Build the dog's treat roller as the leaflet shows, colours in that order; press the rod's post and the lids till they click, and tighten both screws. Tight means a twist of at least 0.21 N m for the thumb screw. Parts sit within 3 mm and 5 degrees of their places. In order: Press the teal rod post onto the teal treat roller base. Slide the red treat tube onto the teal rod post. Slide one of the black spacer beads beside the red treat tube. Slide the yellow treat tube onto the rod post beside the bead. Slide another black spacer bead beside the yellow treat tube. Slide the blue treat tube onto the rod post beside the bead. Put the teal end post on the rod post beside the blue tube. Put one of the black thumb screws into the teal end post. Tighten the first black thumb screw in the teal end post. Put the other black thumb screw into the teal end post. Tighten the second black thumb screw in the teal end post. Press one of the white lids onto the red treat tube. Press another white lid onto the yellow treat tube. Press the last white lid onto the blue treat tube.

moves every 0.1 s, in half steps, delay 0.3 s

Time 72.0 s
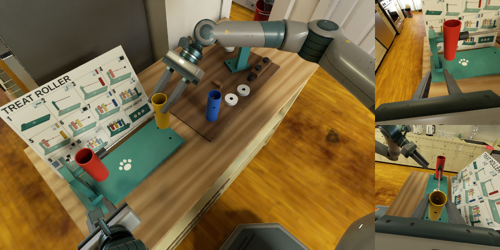C558 R475641356444559441428501569049e599603390 L438660285446567551569499572040e476669184

R494496489
hold
R499498496
hold
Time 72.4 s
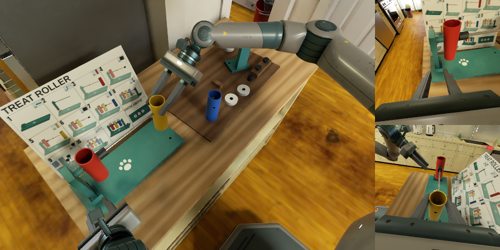C558 R474641355444559441428501569049e597603390 L438660285446567551569499572040e476669184

hold
R494498491
R486498482
R479498473e473492489
R479498473e473494489
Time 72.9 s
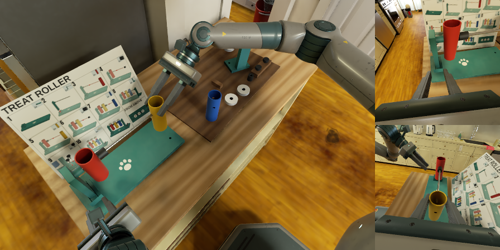C558 R473641354444559441428501569049e596603389 L438660285446567551569499572040e476669184

R479496473
R479496473
R476496472
R474498468
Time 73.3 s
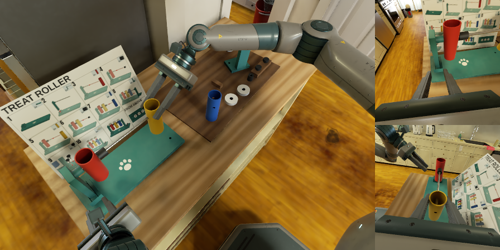C558 R470641350444559441428501569049e593602388 L438660285446567551569499572040e476669184

R466498460
R456498451
R451498444
R448498441
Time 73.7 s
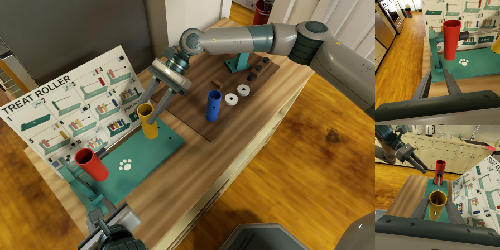C558 R465641346444559441428501569049e588601386 L438660285446567551569499572040e476669185

R448498443
R448498443
R451498444
R453498446
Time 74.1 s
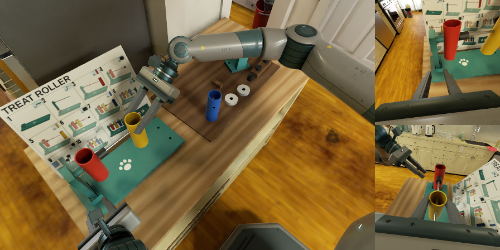C558 R456641336444559441428501569049e579601381 L438660285446567551569499573040e476669185

R463498456
R476498470
R489498484
hold
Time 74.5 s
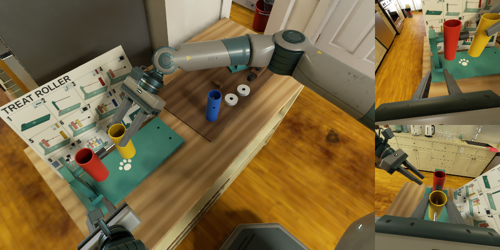C558 R447641326444559441428501569049e570601374 L438660285446567551569499573040e476669185

hold
hold
hold
R504498499500500500510
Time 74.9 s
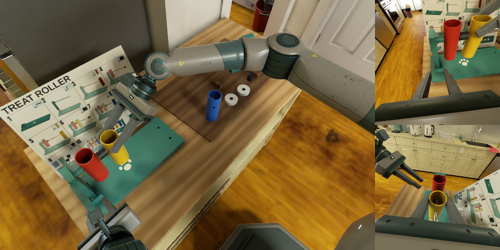C558 R443641322444559441428501569049e566601371 L438660285446567551569499572040e476669185

R504498499500500500509
hold
hold
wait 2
R507486505e500488500
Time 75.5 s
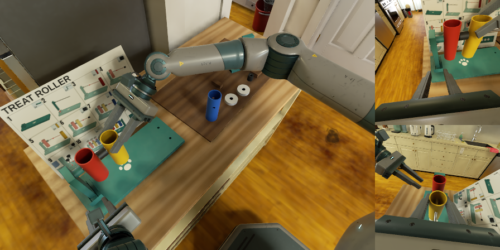C558 R443641322444559441428501569058e566601371 L438660285446567551569499572040e476669185

R515464513
R524440522
R532422529
R539416535500504500500
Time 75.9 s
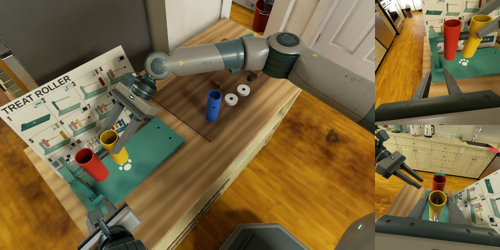C558 R444639323444559441428501569058e567599372 L438660285447567551569499572040e476669185

R547416546500514500500
R557440556500524498500
R562474561498536498500
R565504565498542498500
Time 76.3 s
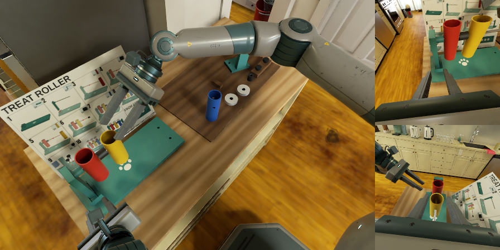C558 R450626329442559444430501572058e574590377 L438660285447567552569499572040e475669185

R567516563498546498500
R567518563497546496500
R567518563497546496500e575404508
R562518558497542496497
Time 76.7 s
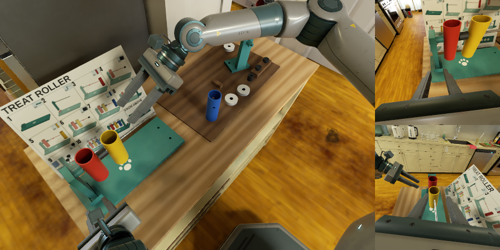C558 R460624341431559459450502587058e591580386 L438660285447567552569499572040e476669185

R554514549500536498500
R549514542499530496500
R546514538499528496500e524450487
R551516541497532496500e539506515
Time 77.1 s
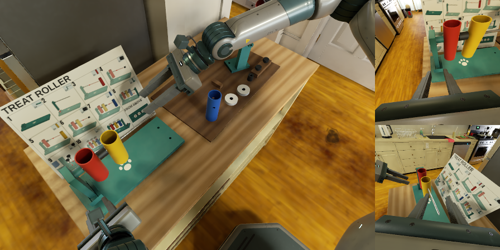C558 R470627350423559476472504596055e601566386 L438660285446567551569499572040e476669184

R556518548497536496500e551548535
R562518558498542498500e554558537
R565516563498544498500
R569516564500546498500
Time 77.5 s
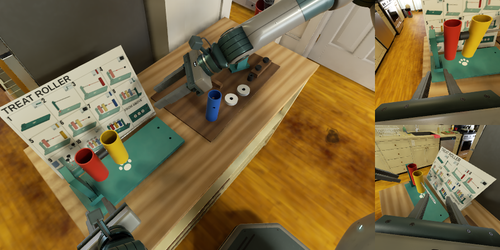C558 R478630358421561490491505599055e607556384 L438660285447567552569499572040e476669184

R571518564500546498500e545538520
R571518564500548498500e537530515
R573520566498548498497e532520510
R573520566497548496500
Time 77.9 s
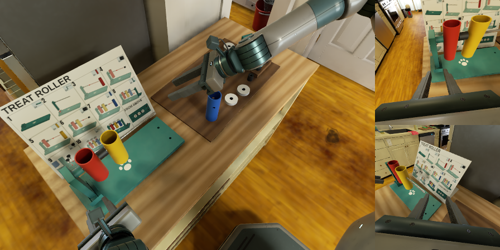C558 R490633369422562510518506598055e618566391 L438660285447567552569499572040e476669185

R575522565497546496500
R575522561499546496500e515516505
R577524563499548496500e511514504
R575524561499548496500e509510504
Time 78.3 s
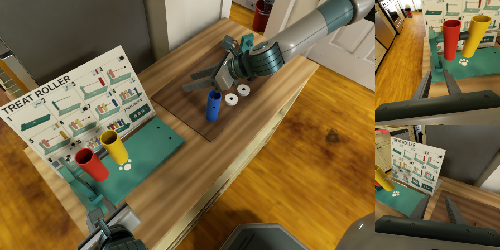C558 R503637381429563531545507589052e625570393 L438660285446567551569499572040e476669184

R577526561499548496500e505512503
R576528559499546496500e500514502
R576530557499546496500e501516504
R574532557497548496500e499516504
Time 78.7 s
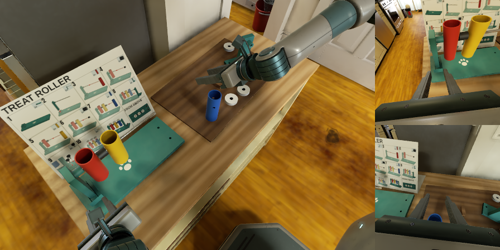C558 R516642393442565549569507572052e628573394 L438660285446567551569499572040e476669185

R574534555497548496500e494516503
R576538555499548496500e493520503
R575540553499548496500e491522504
R575540551499548496500e491522504
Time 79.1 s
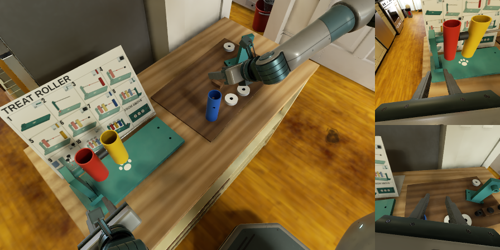C558 R529647403460567563587506549052e630576395 L438660285446567551569499572040e476669184

R572540549500548498497e491522504
R572542549499546496500
R572544549499546496500
R574544549499546496500
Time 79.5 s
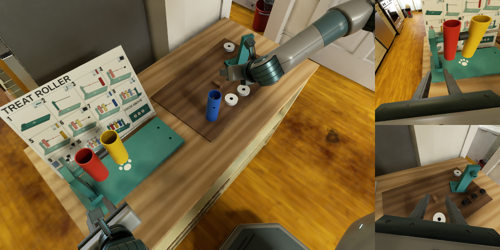C558 R542655413481568571597505522052e630579395 L438660285446567551569499572040e476669185

R576544547497548496500
R574542545498548498500e490524502
R572542545500548498500
R571544544499546496500
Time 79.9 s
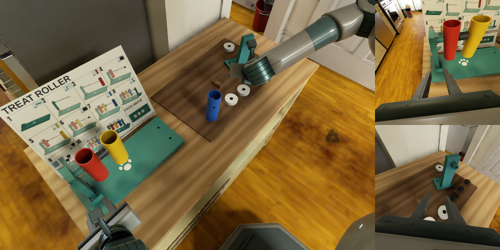C558 R555663422503569572600503493049e629584396 L438660285446567551569499572040e476669185

R571544544499546496500
R555532530500534498500
R532516516500520500500
R513502504500506500500
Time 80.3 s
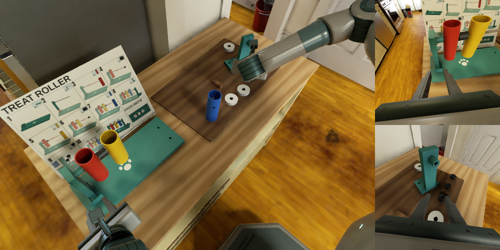C558 R570672431528570566592500461049e628591397 L438660285446567551569499572040e476669185

hold
hold
R500498498
hold
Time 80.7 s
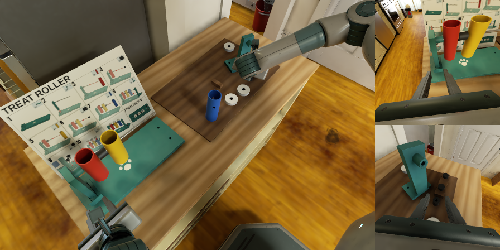C558 R573675434534570563588500453049e628592397 L438660285446567551569499572040e476669185

R500498498
R500498498
hold
R500498498
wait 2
R503516504500500500493
R506534509500500500489
R508546513
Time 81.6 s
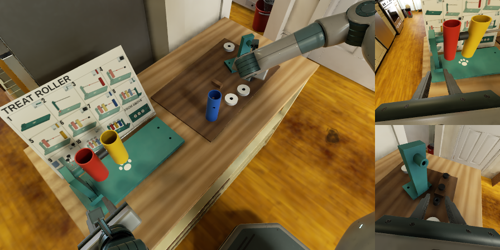C558 R573675434533570564588500453049e628592397 L438660285446567551569499572040e476669185

R508546513
R508536511
R505524505e494510501
R502512502e492502500
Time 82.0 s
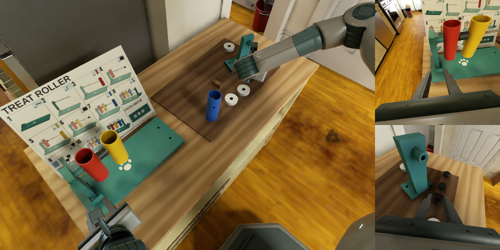C558 R574679435534570563588500453038e628595397 L438660285446567551569499572040e476669185

hold
hold
R502498500
R502498500500500500462
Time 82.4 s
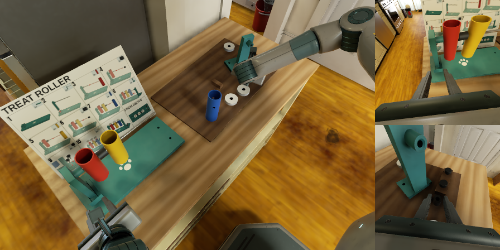C558 R574685437534570563588500453038e627598397 L438660285446567551569499572040e476669185

hold
hold
hold
hold
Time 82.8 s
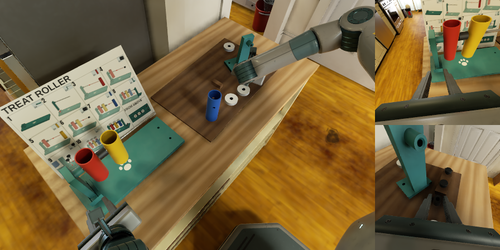C558 R575685437534570563588500453024e627597397 L438660285446567551569499572040e476669184

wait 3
R502496498
hold
hold
R502478500
R500454498
R490428488497500505500
R473414475492498512500
R447418455483498519500
